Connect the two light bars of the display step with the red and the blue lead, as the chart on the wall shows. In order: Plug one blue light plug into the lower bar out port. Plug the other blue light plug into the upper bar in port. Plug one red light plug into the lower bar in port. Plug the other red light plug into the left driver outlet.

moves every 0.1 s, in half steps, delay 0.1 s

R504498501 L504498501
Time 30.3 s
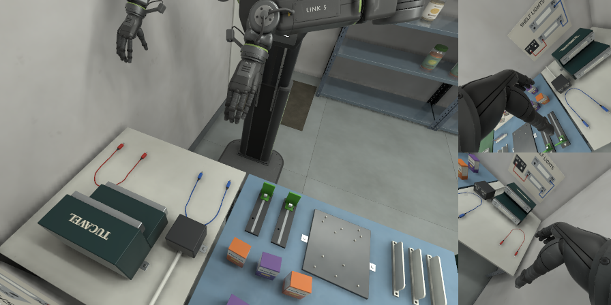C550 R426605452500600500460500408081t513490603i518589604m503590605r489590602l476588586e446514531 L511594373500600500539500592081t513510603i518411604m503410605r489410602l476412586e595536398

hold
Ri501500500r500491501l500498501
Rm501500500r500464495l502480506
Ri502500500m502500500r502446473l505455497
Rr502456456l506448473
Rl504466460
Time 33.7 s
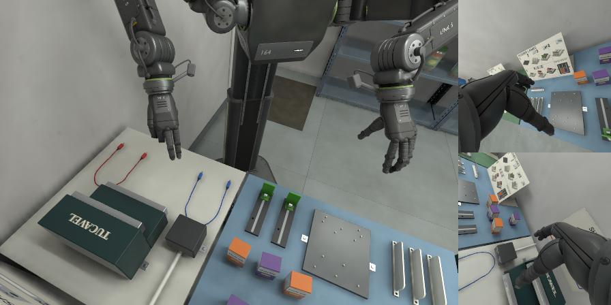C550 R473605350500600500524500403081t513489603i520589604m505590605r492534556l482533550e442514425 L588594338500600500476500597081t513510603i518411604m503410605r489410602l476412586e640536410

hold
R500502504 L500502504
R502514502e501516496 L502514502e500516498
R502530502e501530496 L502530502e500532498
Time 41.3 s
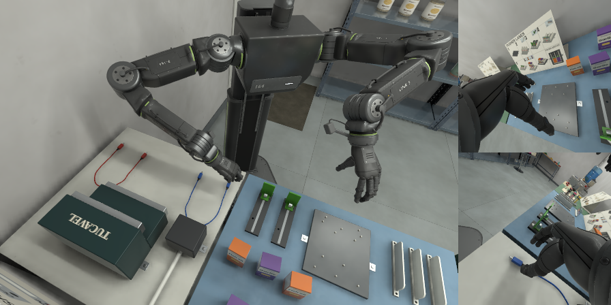C550 R511679377505599513595500469042t513511605i520565606m505567605r492534556l482533550e428606411 L588627338500600500476500597081t513510603i518411604m503410605r489410602l476412586e640569410

R502542501t500503500m500495500
R500542503t500499500i500499500m500499500
R500540503t500507499i500495499m500494499r500500499
R500540503t500501500i500499500m500499500
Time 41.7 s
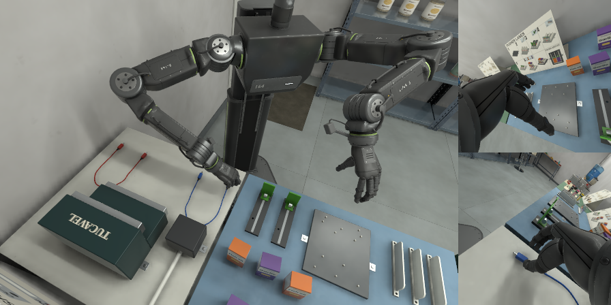C550 R511687377505599514595500469029t513518605i520559606m505560605r492534556l482533550e430610409 L588627338500600500476500597081t513510603i518411604m503410605r489410602l476412586e640569410

R502538501t500506499i500496499m500497499
R502530501t500498500i500502500m500502500e511510486
R500520503
hold
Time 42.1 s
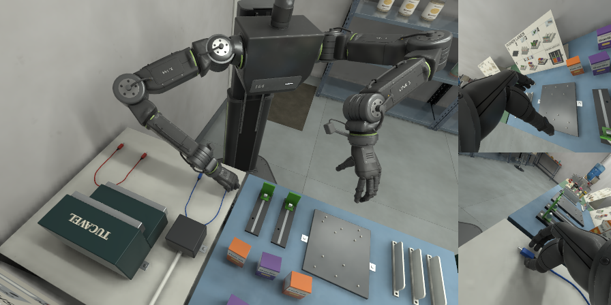C550 R511694377505599514595500469022t513522604i520557605m505557605r492534555l482533550e431613407 L588627338500600500476500597081t513510603i518411604m503410605r489410602l476412586e640569410

Rm500501501
hold
hold
Rt500505500i500495500m500497501
R500500503t500509500i500490500m500491501
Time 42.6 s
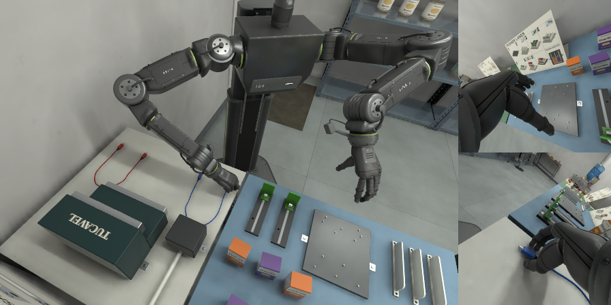C550 R511695377505599513595500469026t513520604i520559605m505558604r492534555l482533550e432612407 L588627338500600500476500597081t513510603i518411604m503410605r489410602l476412586e640569410

R500500503502500501500t501514497i499494499m500495499
Rt503527489i498487496m499486495r500500498l500500498
Rt505536480i497482492m499482491
Rt504531483i498481492r500500497
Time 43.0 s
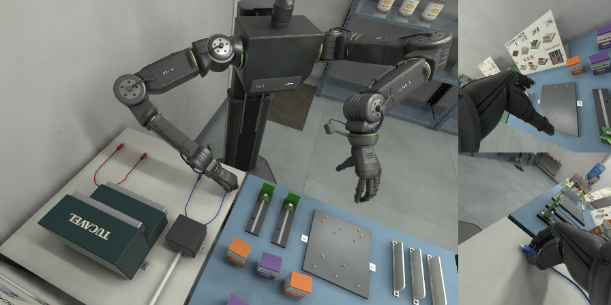C550 R511695377504599514595500469007t513532602i519552605m505552604r492534554l482533549e432613407 L588627338500600500476500597081t513510603i518411604m503410605r489410602l476412586e640569410

Rt504529483l501500498
R500496503r500500498
R499484504t504530483i493487494m499485492r500500498l501500498
R495472504500504500500t504523488i492492496m499488494r500500498l500500498
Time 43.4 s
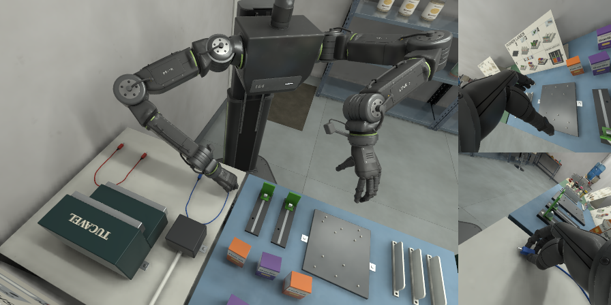C550 R511695377504599514595500469005t512532603i525547604m505552604r492534552l483533546e432612407 L588627338500600500476500597081t513510603i518411604m503410605r489410602l476412586e640569410

R484460505501520506500t503518493i494493498m499489496r500500498
R471456509504540511500t502514495i498493498m499490497r500500498l500500498
R457456511508556516500t502515495i498491498r500501498
R445460514510566517500t502517494i498491497m500490496l500501499
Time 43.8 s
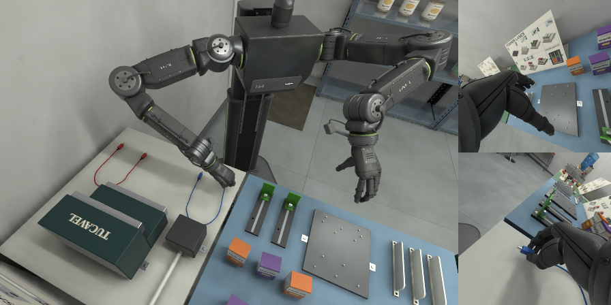C550 R507688378503599515589505455007t513531603i520550605m505551605r492533549l482533544e429608411 L588627338500600500476500597081t513510603i518411604m503410605r489410602l476412586e640569410

R434464516514574518500t502517493r500501499l500501499
R425470517515578516500t501514494i499493497m500492496r500501499
R417476518519584514500t501511496i499495498m500493497l500501499
R410482518522588514500t500509497m500494498
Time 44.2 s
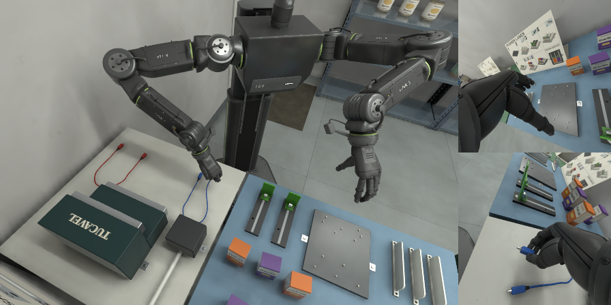C550 R495682381501597523560518422007t513531604i520550605m505551605r492535548l482534543e424600420 L588627338500600500476500597081t513510603i518411604m503410605r489410602l476412586e640569410

R404484519526592512500t501511497r499501499
R400488518528594509500t501512496e489466559
R394492519529596504500
R391496519530598500500t500510496i499496499r500501500
